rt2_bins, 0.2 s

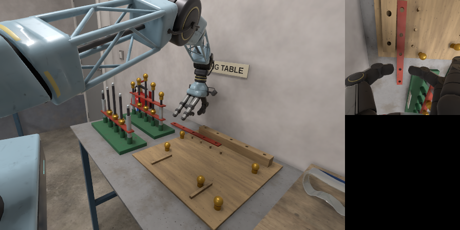R 828 440 118, -9 -2 -100, -98 -16 9, 33, tips 0 -33 158, 30 123 159, 0 24 157, -30 120 161. Camera 219 -256 466, 52 78 -36, 84 -54 4

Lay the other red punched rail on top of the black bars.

0 128 128 94 128 128 128 189 128 129 128 128 128 128 128 128 128 128 128 128
